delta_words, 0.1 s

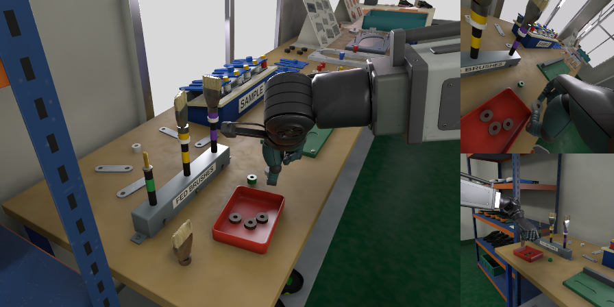R 82 378 524, 1 100 1, 15 -1 99, 5, tips 17 30 104, 18 66 105, 7 33 77, -8 30 69, -17 31 62. Camera 480, 0 53 85, 100 0 0

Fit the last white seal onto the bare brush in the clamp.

R left 30 up 19 near 8 ccw 10 close 3t500502499i500497498m500500500r500500499l500500501
